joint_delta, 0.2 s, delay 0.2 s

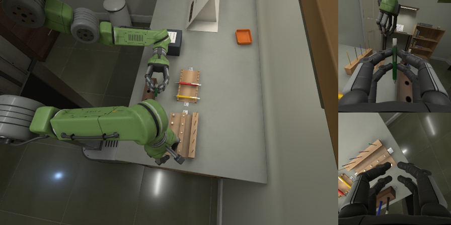R joints 0 -24 95 31 136 118 -92, 519 -218 163, 11 -8 -99, -62 -79 0, 12, tips 18 -15 146, 18 14 147, -18 14 147, -18 -14 147. L joints 13 -10 50 35 127 -126 35, 463 33 148, 0 -100 -7, -99 -1 13, 5, tips 19 10 146, 18 -11 146, -18 -10 146, -18 11 146. Torso joints 770. Base. Camera 561 -295 716, -7 37 -93, 100 6 -5

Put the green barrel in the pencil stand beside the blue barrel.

R500502499499500500500501t500500500i500500500m500500500r500500500 L506418526528556465513495t500489495i500517492m500516492r500485493 B500500500
